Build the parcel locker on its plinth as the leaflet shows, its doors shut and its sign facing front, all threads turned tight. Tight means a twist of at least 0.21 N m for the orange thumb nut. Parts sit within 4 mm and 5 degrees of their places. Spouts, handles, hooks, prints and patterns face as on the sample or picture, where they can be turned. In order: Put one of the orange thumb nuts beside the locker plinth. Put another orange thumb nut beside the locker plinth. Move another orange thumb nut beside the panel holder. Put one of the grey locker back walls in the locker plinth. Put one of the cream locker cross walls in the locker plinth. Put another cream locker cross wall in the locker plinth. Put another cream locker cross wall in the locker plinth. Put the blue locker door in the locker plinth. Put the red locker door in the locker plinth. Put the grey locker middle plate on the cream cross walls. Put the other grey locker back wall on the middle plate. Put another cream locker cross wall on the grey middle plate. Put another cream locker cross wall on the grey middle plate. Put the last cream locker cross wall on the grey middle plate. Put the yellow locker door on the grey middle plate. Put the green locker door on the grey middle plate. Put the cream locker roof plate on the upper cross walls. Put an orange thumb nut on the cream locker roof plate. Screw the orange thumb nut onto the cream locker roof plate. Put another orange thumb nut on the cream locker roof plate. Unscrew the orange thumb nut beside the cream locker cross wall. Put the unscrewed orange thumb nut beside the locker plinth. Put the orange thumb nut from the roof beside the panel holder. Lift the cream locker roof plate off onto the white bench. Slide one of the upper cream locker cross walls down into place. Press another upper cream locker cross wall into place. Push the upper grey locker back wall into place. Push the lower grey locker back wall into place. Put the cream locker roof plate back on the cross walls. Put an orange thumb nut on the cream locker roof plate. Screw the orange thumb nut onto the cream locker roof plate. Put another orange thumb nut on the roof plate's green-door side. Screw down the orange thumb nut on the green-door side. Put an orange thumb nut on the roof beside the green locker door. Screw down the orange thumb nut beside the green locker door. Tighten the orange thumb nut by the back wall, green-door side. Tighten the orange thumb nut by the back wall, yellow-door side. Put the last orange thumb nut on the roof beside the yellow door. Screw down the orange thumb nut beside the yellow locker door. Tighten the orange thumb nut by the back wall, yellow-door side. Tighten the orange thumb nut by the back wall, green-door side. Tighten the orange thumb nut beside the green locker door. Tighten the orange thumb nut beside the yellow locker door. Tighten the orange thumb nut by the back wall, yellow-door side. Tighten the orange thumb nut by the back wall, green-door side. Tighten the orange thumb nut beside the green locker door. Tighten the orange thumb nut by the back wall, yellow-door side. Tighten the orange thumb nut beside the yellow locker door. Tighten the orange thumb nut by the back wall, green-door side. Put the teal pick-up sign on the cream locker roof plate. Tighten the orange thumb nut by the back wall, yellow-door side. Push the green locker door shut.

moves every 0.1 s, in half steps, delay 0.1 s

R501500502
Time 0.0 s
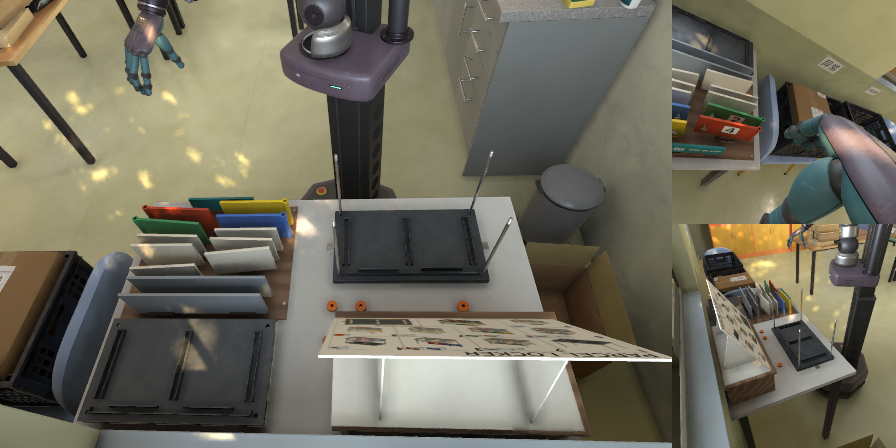C556 R390639458500600500449500414096t515488623i521606624m504606625r487607622l472604602e469534500

hold
Ri501500500r500489501l500498501
Ri502500500m501500500r500458494l502476507
Rm502500500r502436467l506446496
Rm502500500r503449447l507439468
Ri501500500r502476456l504462454
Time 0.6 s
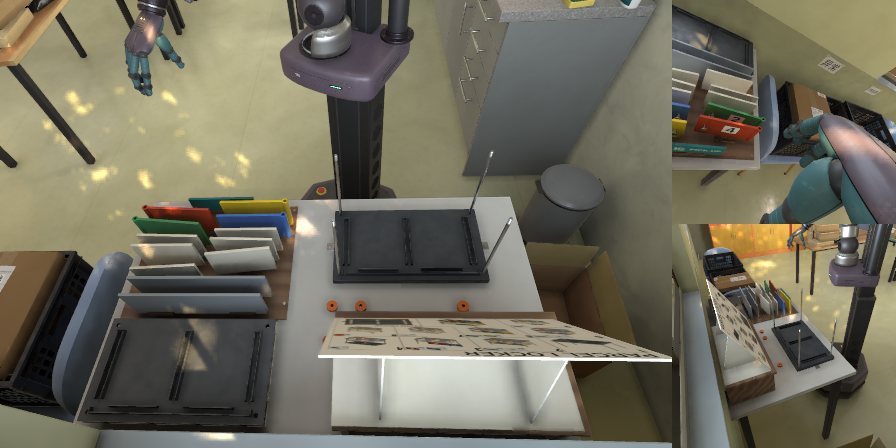C556 R390639458500600500449500414096t515488623i523605624m505606625r488551604l476564606e469534500

Rl502488463
Rl500500483
Rr500501495l501500494
Rr500500498 B500503504
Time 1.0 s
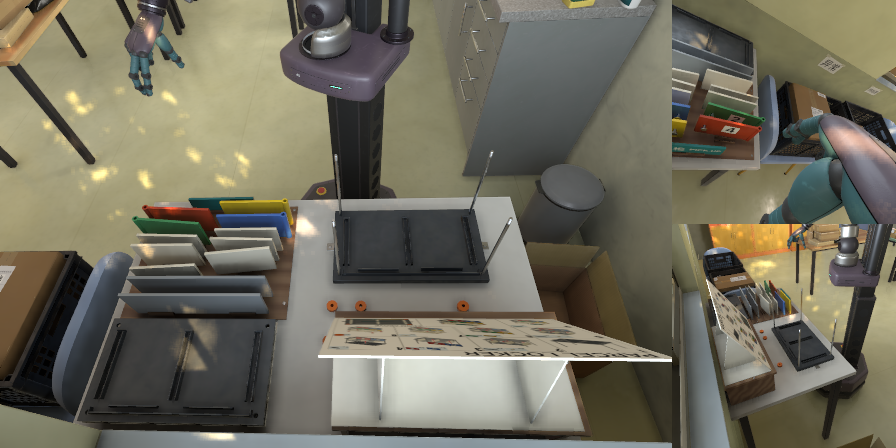C556 R390639458500600500449500414096t515488623i524605624m506606625r490539570l478539561e469534500

Rr500500498 B501510515
Rr500500498 B503521531
Rr500500498 B504531547
B504539559
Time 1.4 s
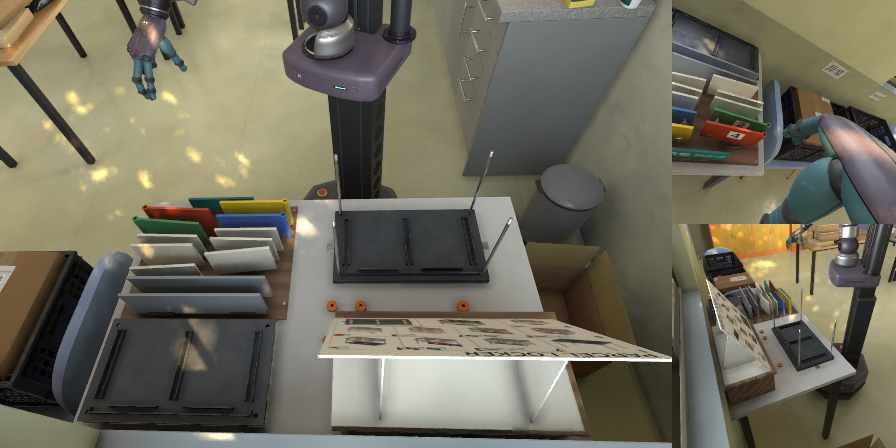C556 R397639449500600500454500411096t515488623i524605624m506606625r490540567l479539559e476534493

B504545567
B504549572
B504550574
R502498501 B503548572
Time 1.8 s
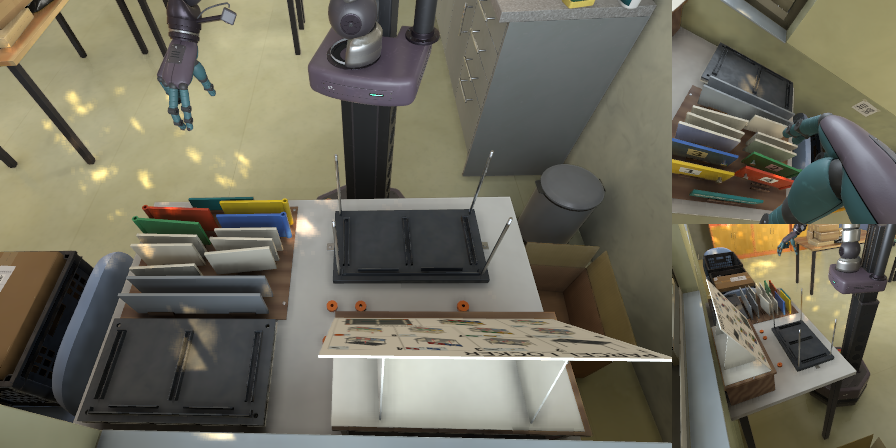C556 R422639423500600500470500405096t515488623i524605624m506606625r490540566l479539559e490534482

B503543566
B503537557
B503529545
B502520530
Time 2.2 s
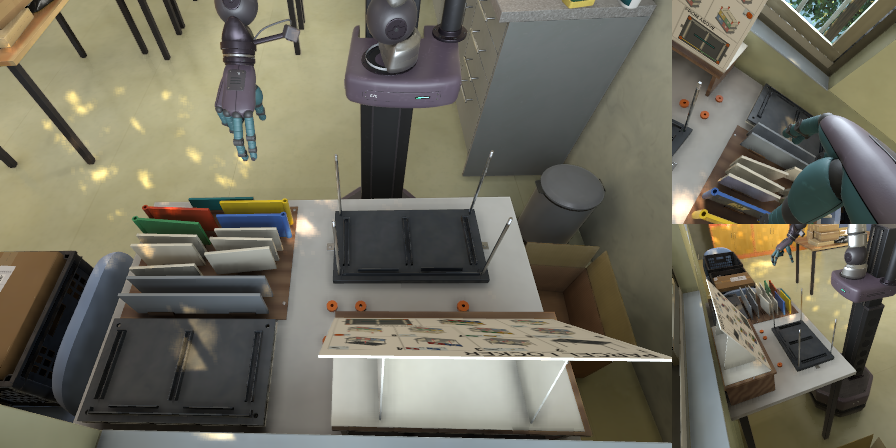C556 R459639399500600500491500400096t515488623i524605624m506606625r490540566l479539559e514534470

B501509514
hold
hold
hold
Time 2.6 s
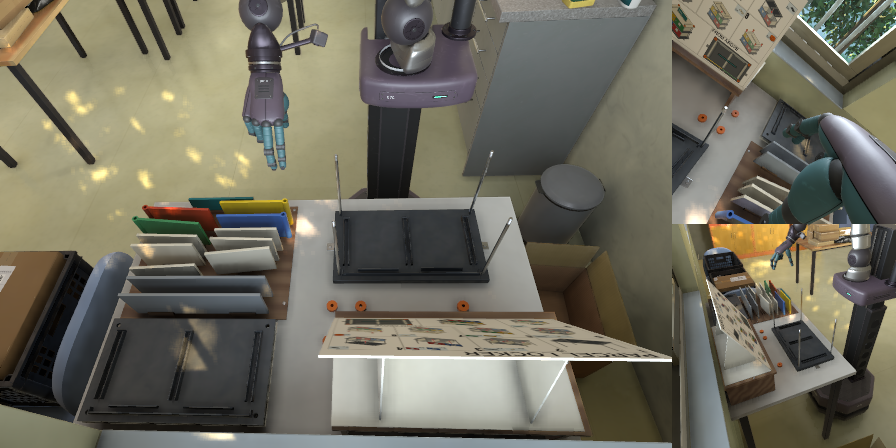C556 R466639395500600500495500400096t515488623i524605624m506606625r490540566l479539559e517534469

hold
hold
hold
hold
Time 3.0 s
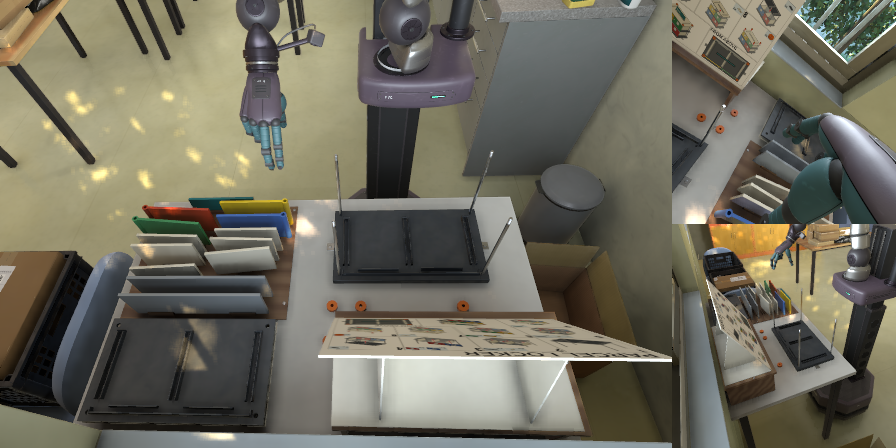C556 R466639395500600500495500400096t515488623i524605624m506606625r490540566l479539559e517534469

R518510484500506500500t500503501i500496501m500496500
R540524466500514500500t500512501i500485501m500488500
R566538442498524500500m500488500
R580548428498532502500t500513500i500489500m500488500
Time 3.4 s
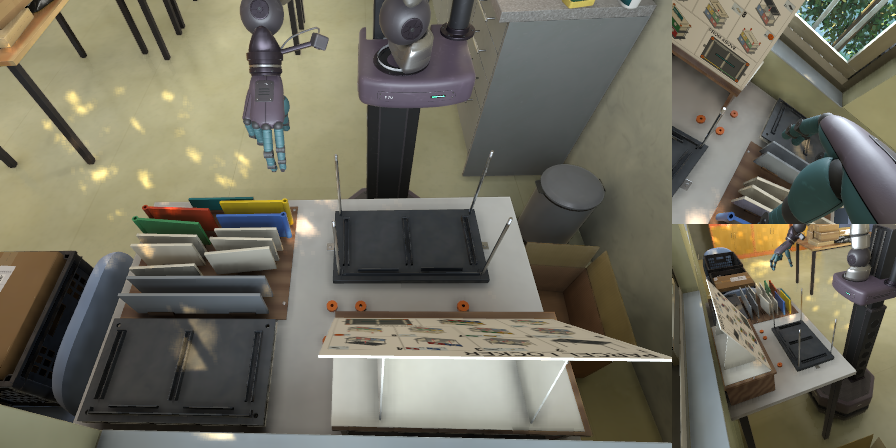C556 R469641392500600500490500400087t515495625i524595626m506599625r490540566l479539559e517534468

R578546430498532502500t500511500i500489500m500488500
R570540440498528502500t500513500i500488500m500488500
R558532450498524500500t500514500i500489500m500488500
R554530454498522500500t500512500i500488500m500488500
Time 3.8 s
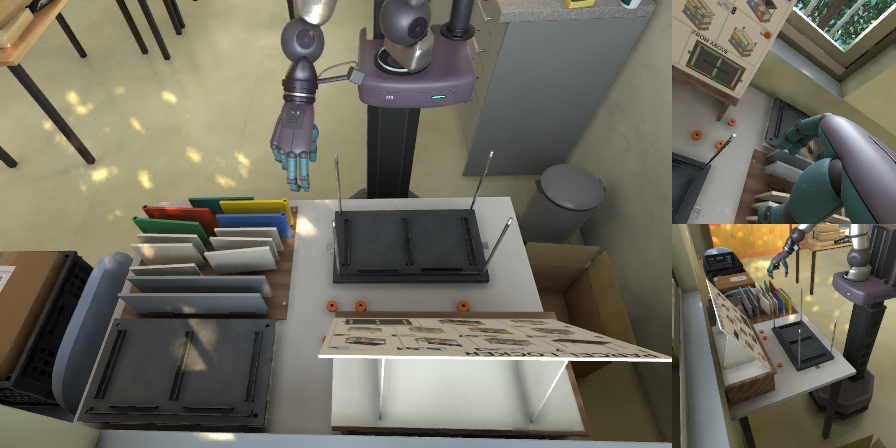C556 R482649381500600499473499404058t515510624i524581626m506584625r490540566l479539559e517535461

R552530456498520500500t500510500i500495500m500488500
R550530456498518500500t500507500i500494500m500495500
R550530458498518500500t500502500m500496500
R550532456498518500500i500498500
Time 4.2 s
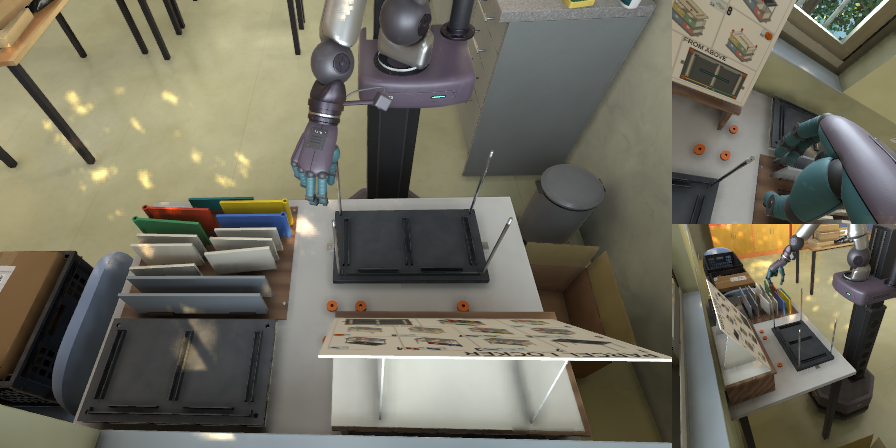C556 R490654373500600499462499408036t515522624i524572626m506572625r490540566l479539559e522536451

R556536452500518502500t501510498i499494499m500493498r500501498l500500499
R558540450500520502500t500502500i500498500m500499500r500501500l500501500
R562548446498522502500i500501500l500500501
R562566442498526502500r500500501l500500501e602554398
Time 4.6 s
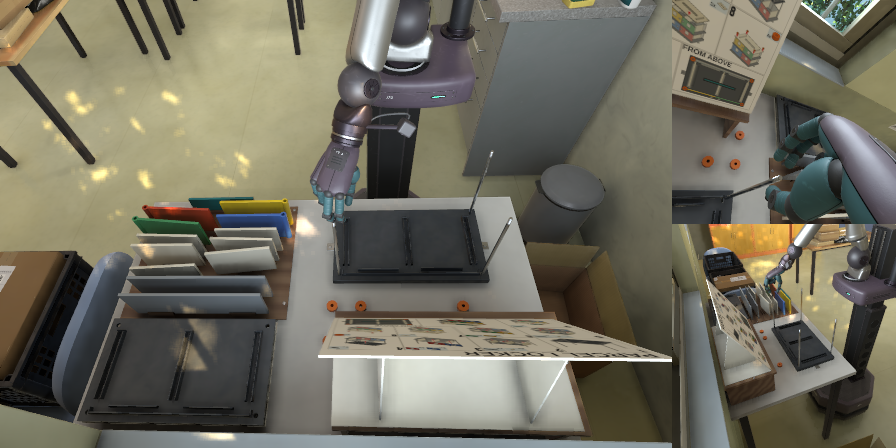C556 R499661365500600499451499413027t516526624i523568625m506568625r490540566l479539559e536540437

R558590440498532502500i500502500e604574386
R542614448498536502500e590592378
R524628458498538502500e568604382
R506636468498538502500
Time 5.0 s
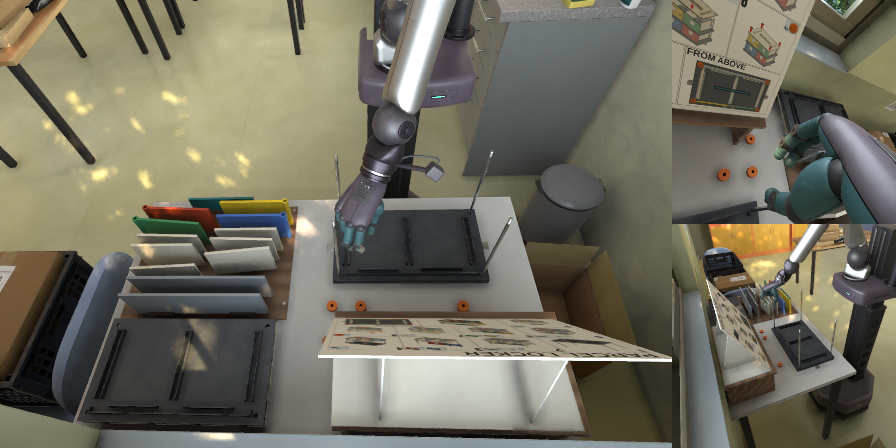C556 R508676355498600498436497423032t515524624i523570625m506570625r490540566l478539560e551554417

R494638472498536502500
R486638472498536502500
R480636470498534502500
R478634470498534502500
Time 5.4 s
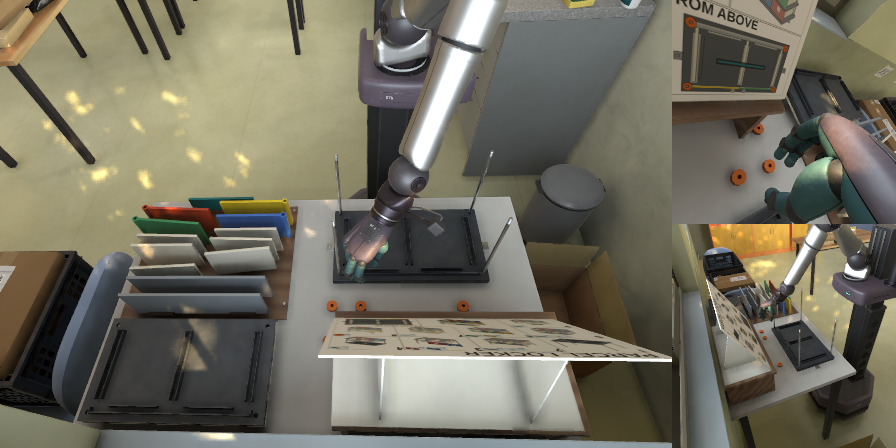C556 R507700349497600498421496439032t515524624i523570625m506570625r490540566l478539560e558575401

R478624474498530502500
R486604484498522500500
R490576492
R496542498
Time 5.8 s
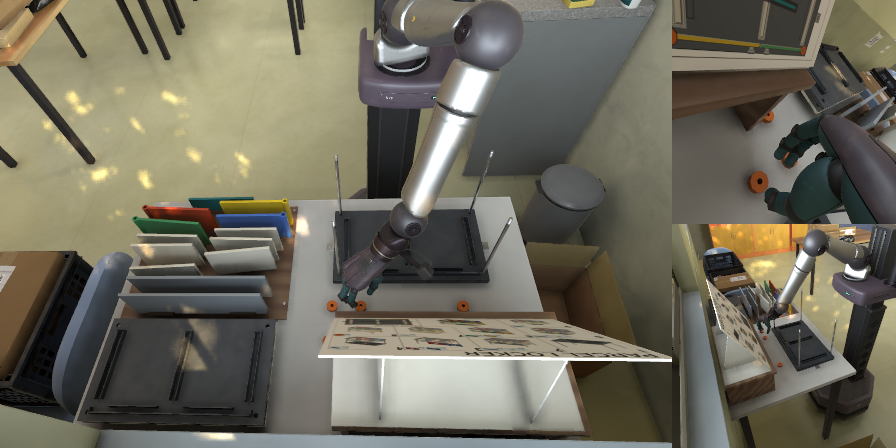C556 R504720345495600498412495452032t515524624i523570625m506570625r490540566l478539560e555592392

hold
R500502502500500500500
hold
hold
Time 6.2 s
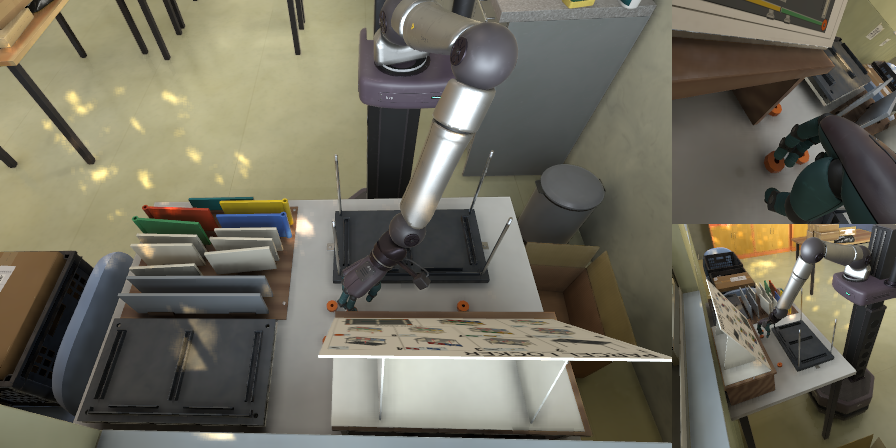C556 R504724345495600498412495453032t515524624i523570625m506570625r490540566l478539560e555594391

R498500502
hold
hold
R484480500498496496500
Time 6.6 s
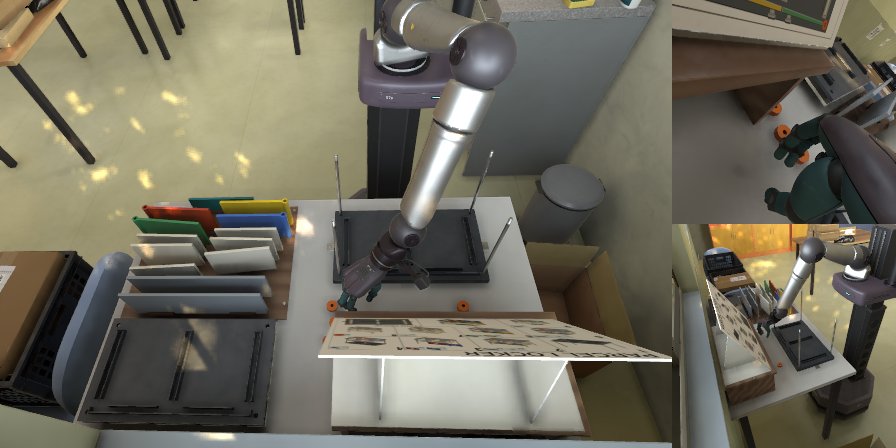C556 R504724345495600498412495453032t515524624i523570625m506570625r490540566l478539560e555594391

R466464496496492494500
R442464484494490490500
R424478474494488488500e412480492
R422492462494490488500e390492486
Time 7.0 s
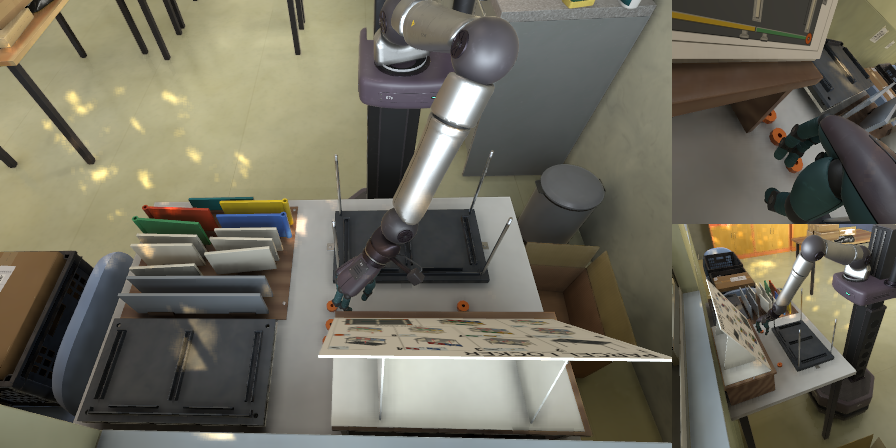C556 R500720343498600496414496450032t515524624i523570625m506570625r490540566l478539560e555592391

R434498454494492490500e412504488
R460512462e456524488
R480528476
R492530490
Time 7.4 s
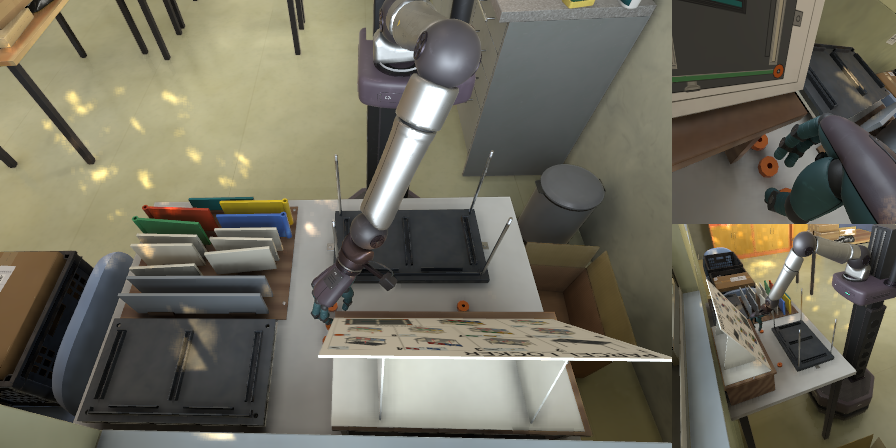C556 R489720336505600493416500446032t515524624i523570625m506570625r490540566l478539560e540594389

hold
hold
hold
hold
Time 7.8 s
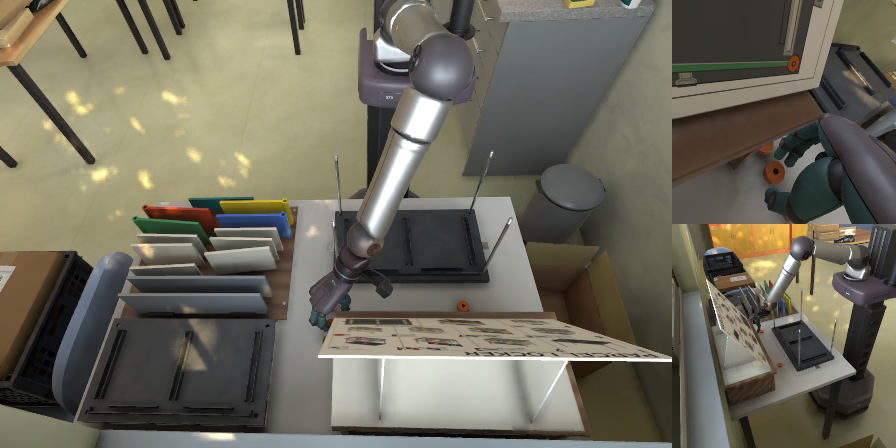C556 R488723335505600493416500446032t515524624i523570625m506570625r490540566l478539560e539596388

hold
hold
R498498504
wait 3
R496484506498502498500
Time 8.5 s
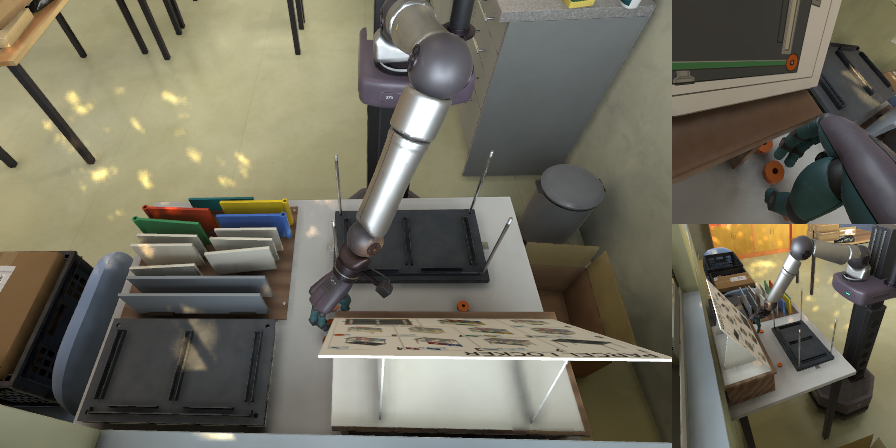C556 R488723335505600493416500446032t515524624i523570625m506570625r490540566l478539560e538596388

R494466510496506498500
R486444510492516496500
R482440508490524494500
R486472496490526494500
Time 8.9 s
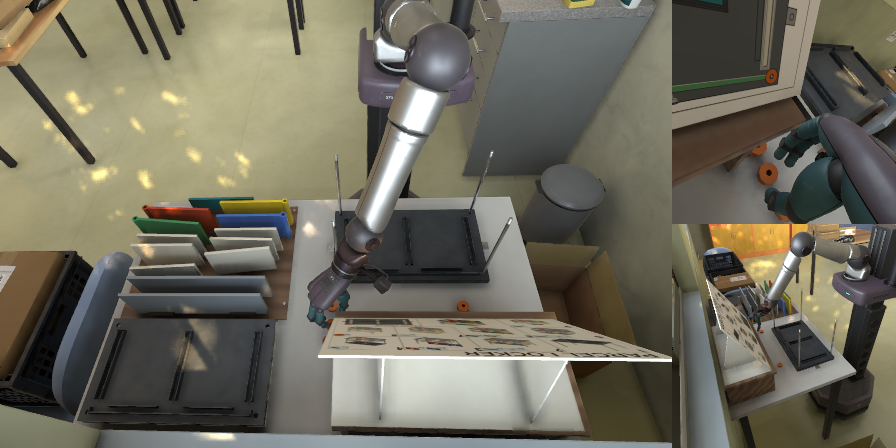C556 R487717336506599490413500450032t515524624i523570625m506570625r490540566l478539560e539590390

R494516488490522496500
R500548486494512498500e538570484
R498552492e500552486
R498536500
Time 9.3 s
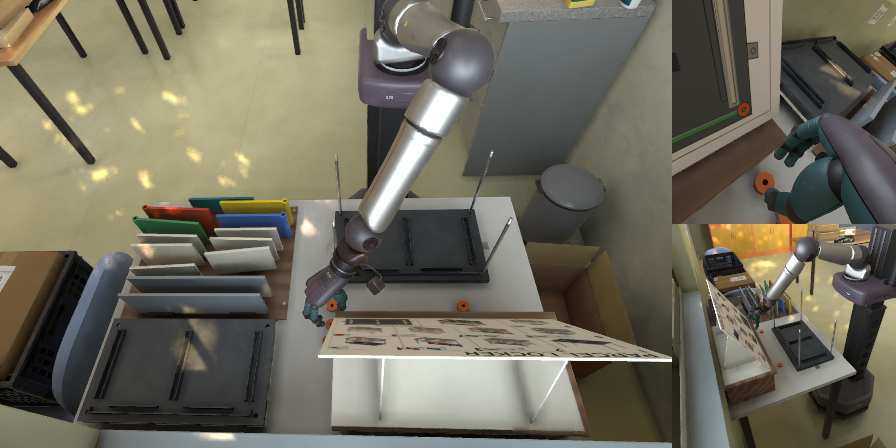C556 R486719334507599484408500460032t515524624i523570625m506570625r490540566l478539560e547599388

hold
hold
hold
R498512502
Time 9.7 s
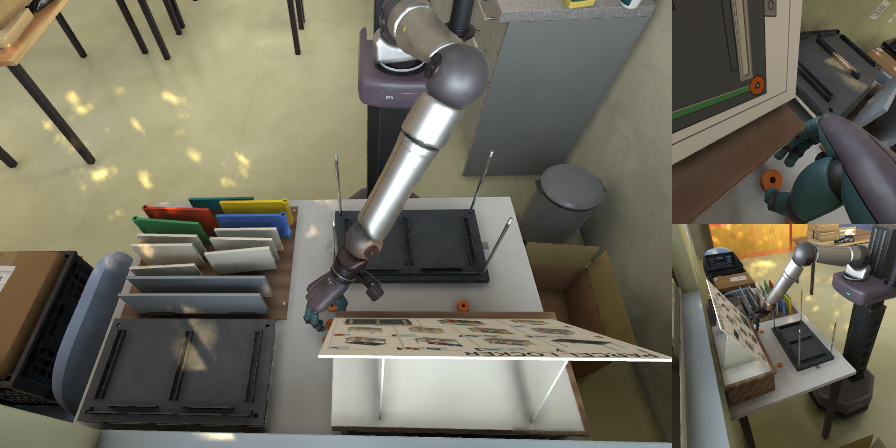C556 R486723334507599484408500460032t515524624i523570625m506570625r490540566l478539560e545600388

R498526502500502498500
R498534502
R500534504
R500522502498500500500
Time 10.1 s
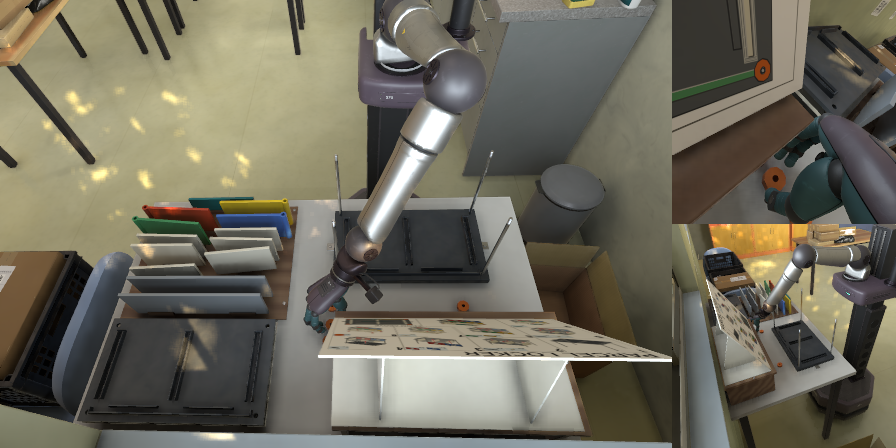C556 R486727333507599484408501461032t515524624i523570625m506570625r490540566l478539560e545604387

hold
hold
hold
hold
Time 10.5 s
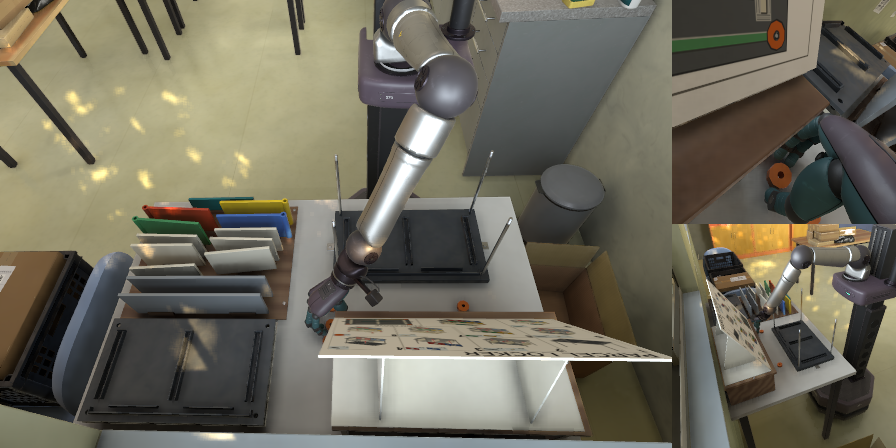C556 R486729333507598484408500461032t515524624i523570625m506570625r490540566l478539560e542604386

Rt500505500i500495500m500495500
hold
Rt500505500i500495500
Rt500502500i500495500
Rt500499500i500495500m501500500
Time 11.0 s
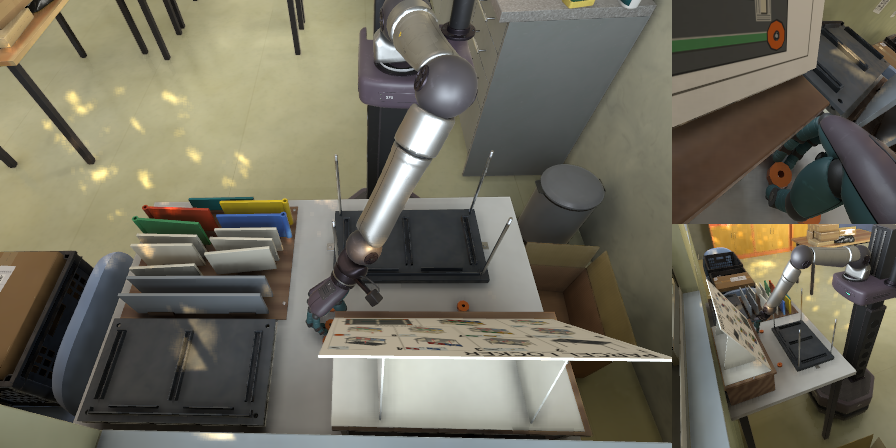C556 R485729333507598484408500461024t515527625i523566626m506566625r490540566l478539560e542604386

Rt500502500i500499500m500499500
Rt501510498i500497499m500496499r500500498l500500499
Rt501518495i499495498m499493497r500500497l501500497
R500496504t501515496i499494498
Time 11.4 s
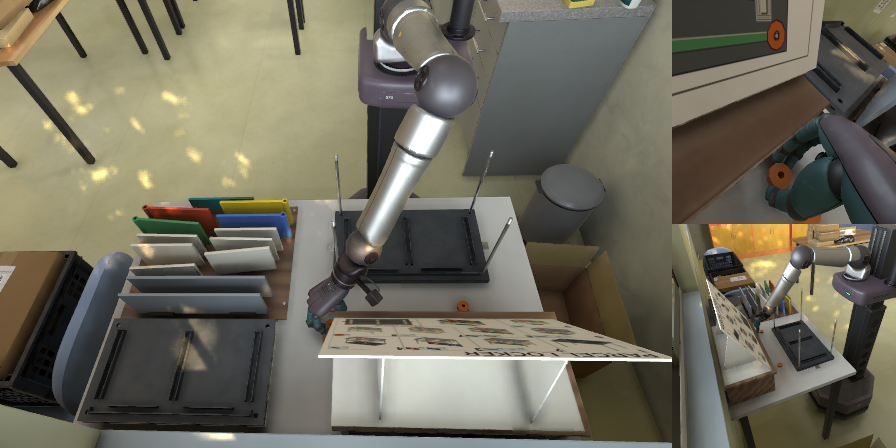C556 R486729333507598484408500461022t515528625i524564626m506566625r490540565l478539559e542604386

R500480504t501515496i499492498m500491497r500500497l501501497
R500458504r500500497l501501497
R508444508
R518440518t501516495r500500497l500500498
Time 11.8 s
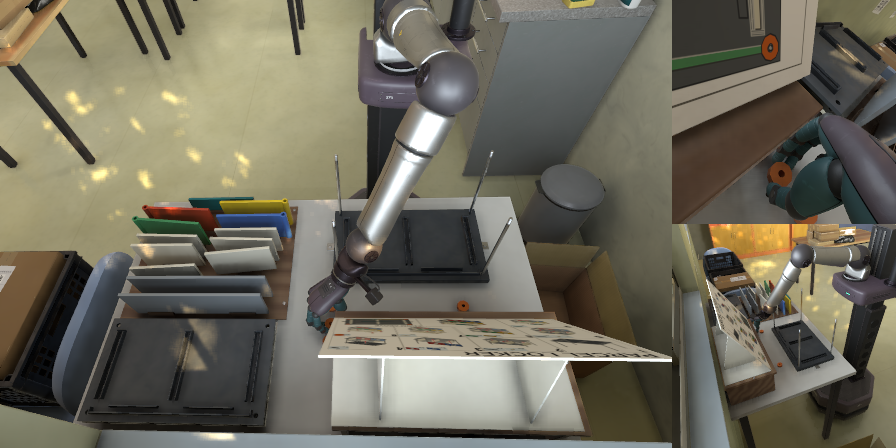C556 R486725334507598484408500461020t516529624i524563626m506565625r490540562l479540555e543600387

R540456536l500500498
R560472548t501517495r500501497l500500498
R580480554500498500500i498492497m499491496r500501497l500501498
R596478554500496500500t501517495
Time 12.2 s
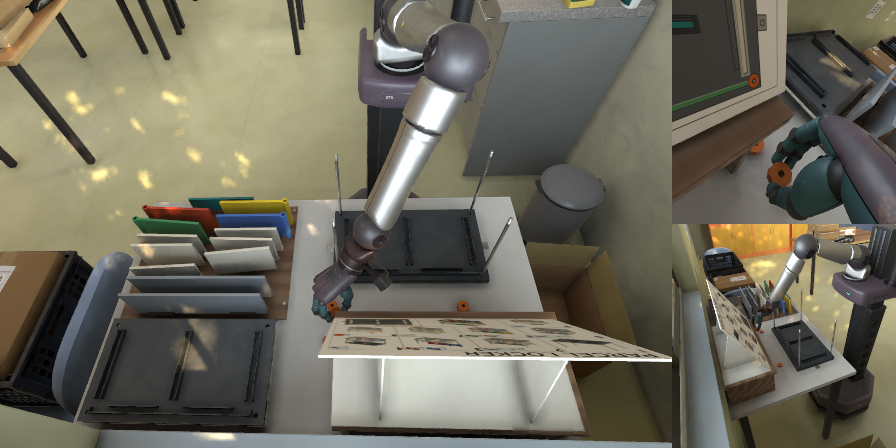C556 R493718339507598483408500461020t516529624i524563626m506565625r490541559l479540553e545590391

R608470550500494500500m500490496r500501498l500501499
R616464548502494500500t501518495l500501499
R620458546502492500500t501519494i499491498r500501499
R624454544502492500500t501520493i499491497r499502499
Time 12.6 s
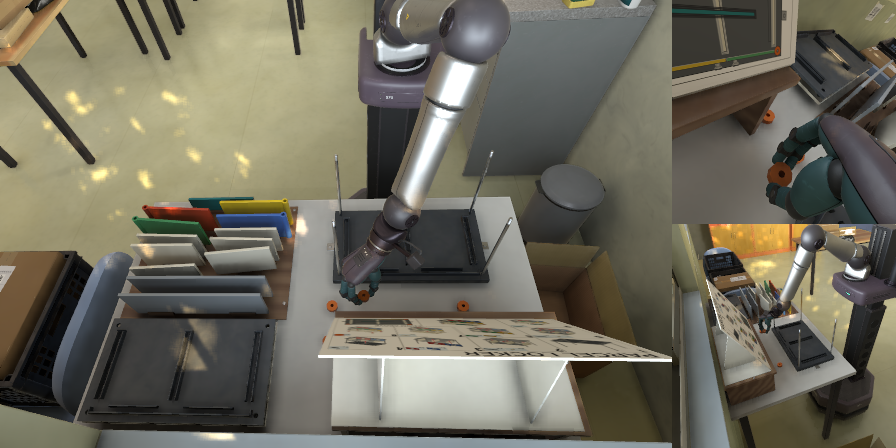C556 R511713347507598484409500458020t516529624i523563625m506565625r490542556l478542551e556581396

R626454546500492500500m499490496
R626454548500492500500
R624456552500490498500
R622458556500490498500
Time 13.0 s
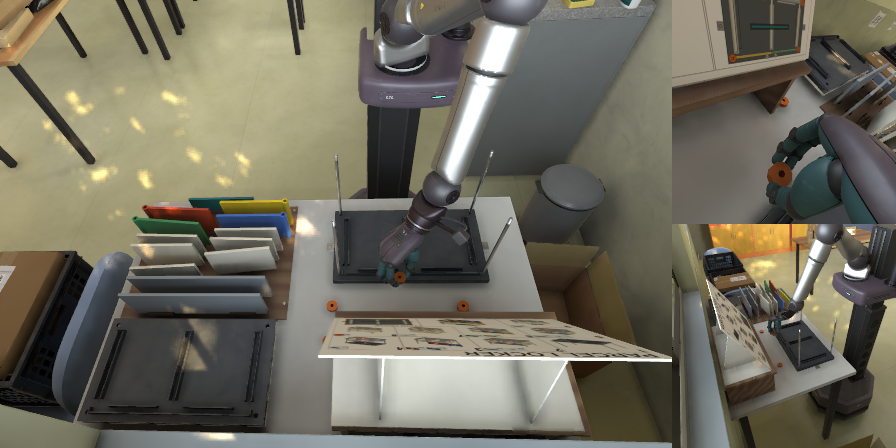C556 R533706355508598484411500454019t516530624i524563625m506565625r490543556l478542551e568572406

R624464560500490498500
R624472562500490500500
R626484562500488500500
R626498562502488500500
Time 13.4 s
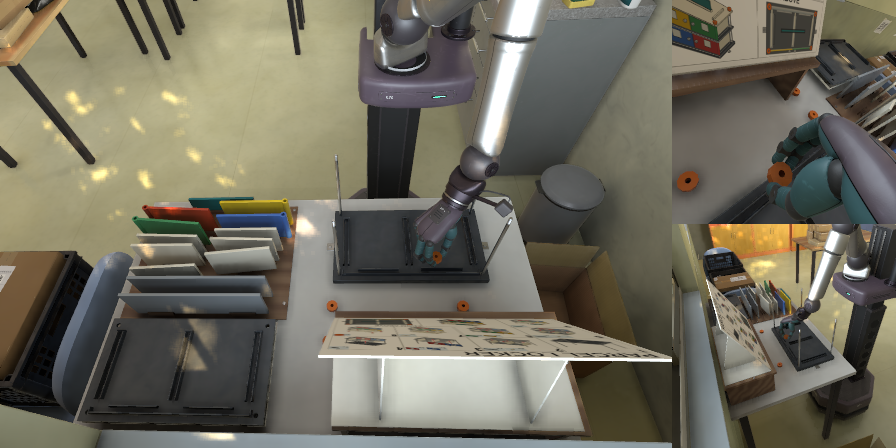C556 R554700364509598485414500449019t516530624i524563625m506565625r490543556l478542551e575565416

R626512562502488500500
R624524562500490500500
R622536560500490500500e566534526
R620544560500488500500
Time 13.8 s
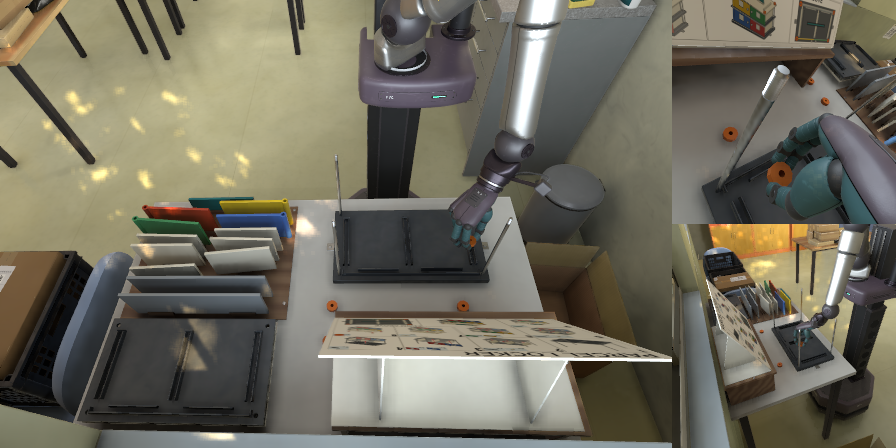C556 R575702374510598486418500443019t516530624i524563625m506565625r490543556l478542551e584568421

R618554558500486500500
R614562558500484498500
R604572552500482498500
R590580546500482498500
